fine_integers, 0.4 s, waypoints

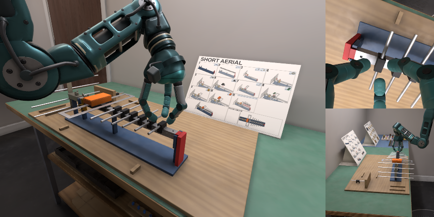R 332 -157 142, 0 0 -100, 17 99 0, 29, tips 0 -25 152, 19 11 152, -19 11 152. Base. Camera 19 -361 315, 77 51 -38, 56 -82 5
33246,-15716,14239,-2703,-31296,44,2914,0,-2486,15157,1906,1100,15191,-1882,1087,15218,0,0,0

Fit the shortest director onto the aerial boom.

33134,-15636,14537,-2701,-31322,56,3832,0,-2785,15217,2445,1394,15186,-2397,1378,15224,15,0,0
